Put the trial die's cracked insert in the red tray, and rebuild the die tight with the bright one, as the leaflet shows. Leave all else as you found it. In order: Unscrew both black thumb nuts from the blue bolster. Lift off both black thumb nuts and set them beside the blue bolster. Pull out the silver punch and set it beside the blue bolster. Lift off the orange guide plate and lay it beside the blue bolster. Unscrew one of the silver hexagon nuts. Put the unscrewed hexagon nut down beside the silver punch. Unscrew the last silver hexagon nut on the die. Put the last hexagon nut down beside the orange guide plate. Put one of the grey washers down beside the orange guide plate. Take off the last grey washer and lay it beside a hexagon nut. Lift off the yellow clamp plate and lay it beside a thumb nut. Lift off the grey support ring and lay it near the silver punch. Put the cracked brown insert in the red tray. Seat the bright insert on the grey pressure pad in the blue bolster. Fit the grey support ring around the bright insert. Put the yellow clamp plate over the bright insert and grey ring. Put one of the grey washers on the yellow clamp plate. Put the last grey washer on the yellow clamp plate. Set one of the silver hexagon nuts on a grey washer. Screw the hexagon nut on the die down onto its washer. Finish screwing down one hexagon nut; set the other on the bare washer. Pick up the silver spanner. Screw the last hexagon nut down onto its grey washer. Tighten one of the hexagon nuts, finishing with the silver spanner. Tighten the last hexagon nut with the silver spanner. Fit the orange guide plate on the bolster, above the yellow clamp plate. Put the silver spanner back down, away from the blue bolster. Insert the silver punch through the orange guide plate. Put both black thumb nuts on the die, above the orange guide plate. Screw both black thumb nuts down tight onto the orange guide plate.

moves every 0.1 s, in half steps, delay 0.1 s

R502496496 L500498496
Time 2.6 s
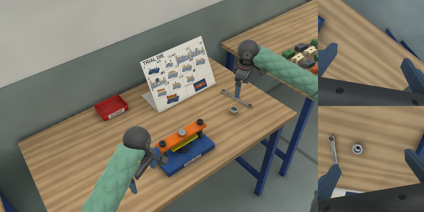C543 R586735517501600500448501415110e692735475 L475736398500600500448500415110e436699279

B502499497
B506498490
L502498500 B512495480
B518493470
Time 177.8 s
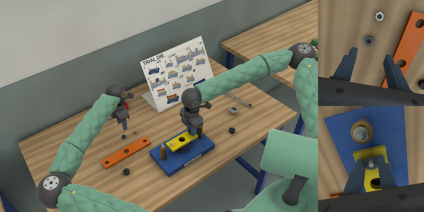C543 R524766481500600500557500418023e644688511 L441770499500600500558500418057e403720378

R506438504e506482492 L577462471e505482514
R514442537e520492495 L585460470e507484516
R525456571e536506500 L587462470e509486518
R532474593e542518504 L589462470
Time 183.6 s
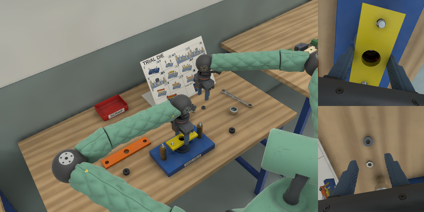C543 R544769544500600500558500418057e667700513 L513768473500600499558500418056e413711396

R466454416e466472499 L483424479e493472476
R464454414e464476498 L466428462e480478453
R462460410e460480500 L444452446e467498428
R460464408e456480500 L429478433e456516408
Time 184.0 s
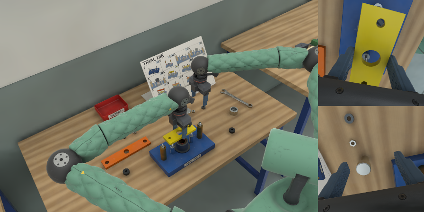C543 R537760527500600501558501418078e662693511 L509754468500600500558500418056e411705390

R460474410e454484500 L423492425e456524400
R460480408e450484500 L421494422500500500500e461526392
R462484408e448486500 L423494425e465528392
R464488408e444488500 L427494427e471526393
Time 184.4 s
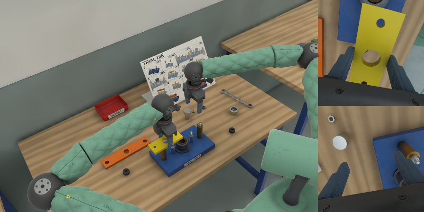C543 R528754507500600501558500418078e654687510 L492752453500600500558500418056e402708366

R462496406e440490499 L427496427e475528389
R464498408e438490499 L427502427e483534389
R464498412498502502500e438490497 L431522431e487542391
R467498420e440492495 L441546439e492546406
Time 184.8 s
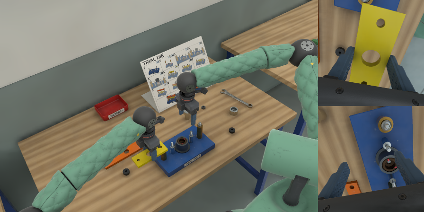C543 R519753487500600501558500418078e642682509 L476753437500600500558500418056e396714340

R477498439 L460572458e497544434
R488496459 L479586477e498540462
R497498480 L492596490e499536482
L500596496
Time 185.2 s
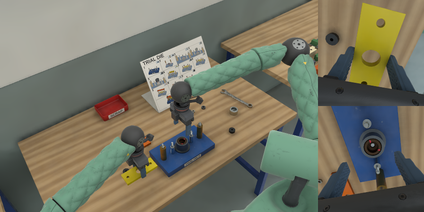C543 R513752473500600500557500418078e633679508 L465768427500600500558500418056e395723324

R502498500 L504578498
L504558498
L502540498
L502522498
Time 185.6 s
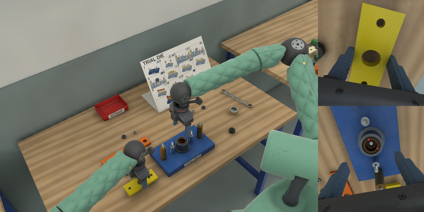C543 R512753473500600500557500418078e633680508 L465787427500600500558500418056e395730322

L502506500
L502502500500500500522
hold
hold
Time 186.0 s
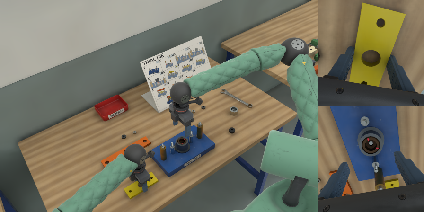C543 R513753473500600500557500418078e633680508 L465791427500600500558500418058e395731323

hold
hold
hold
L504496498
hold
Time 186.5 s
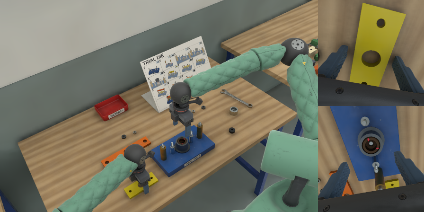C543 R512753473500600500557500418078e633680508 L465792427500600500558500418078e395731322

R506496500 L506496500
hold
L504496500
R502498498
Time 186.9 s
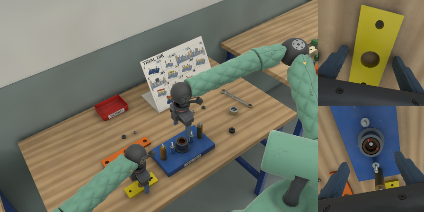C543 R513753473500600500557500418078e633680508 L466791427500600500558500418078e395731323

hold
R502500498 L502494498
R502516498 L502482500
R504538500 L502468500
R504560500e481532513 L502450500e500482506
R502570500e477534513 L504438498
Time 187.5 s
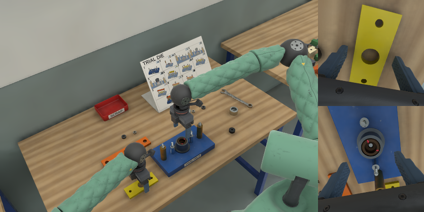C543 R513757473500600500557500418078e632682509 L465788427500600500558500418078e395730323

R502568498 L504434498
R502560498 L502438498
R502542498 L502448500
R502524498 L504466500
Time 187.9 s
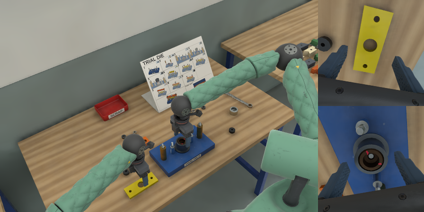C543 R513772473500600500557500418078e630689511 L465775427500600500558500418078e395726323

R502512498 L502480500
L502492498
hold
R504496500500500500460
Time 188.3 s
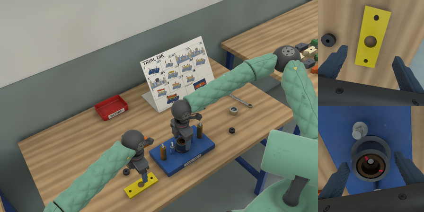C543 R513776473500600500557500418078e629691512 L466770427500600500558500418078e395725323

R504496500500500500460
R502496498500500500460
R502498498500500500460
R502498498500500500490
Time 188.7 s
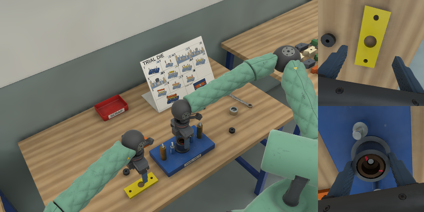C543 R513776473500600500557500418057e629691512 L466771427500600500558500418078e395725323

R502498500500500500490
R502498500500500500490
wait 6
L502498500
hold
hold
L502496500
hold
R502494498
R502480498e494492496
R502464498 L502492498
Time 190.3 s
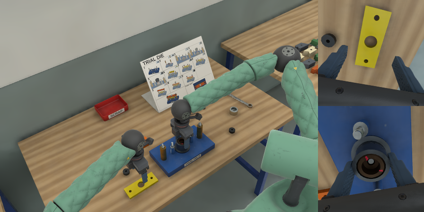C543 R513776473500600500557500418057e629691512 L465771427500600500558500418078e395725323

R502450498 L502474498
R504438498 L506452500e501480512
R504420500 L517430513
R506408504e509466486 L533420527500500502486
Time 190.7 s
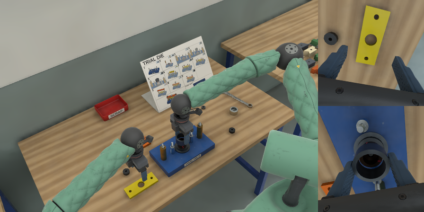C543 R513766473500600500557500418057e631686510 L466766427500600500558500418078e395723324

R525422527e530476491 L552440546
R544442550e552494498 L567462563
R559468571500500500500e566510505 L577480571
R565486579e570520507 L579492574
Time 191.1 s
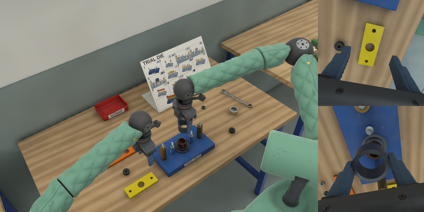C543 R518750478500600500557500418057e640680508 L476753437500600500558500418064e396714342

R567496577e568526507 L577498569
R567496577e568528505 L577498569
R565494575e564524501 L577496567
R565496577e562524499 L577498569
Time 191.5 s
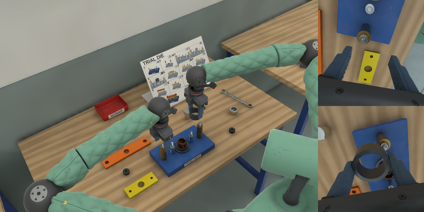C543 R532749496500600500557500418057e657684509 L492752453499600499558500418064e402708367

R567500579e558532501 L575498567
R565508577e554534500 L567498561
R559530567500498500500e546538502 L552498548
R550554556e534544505 L535496532
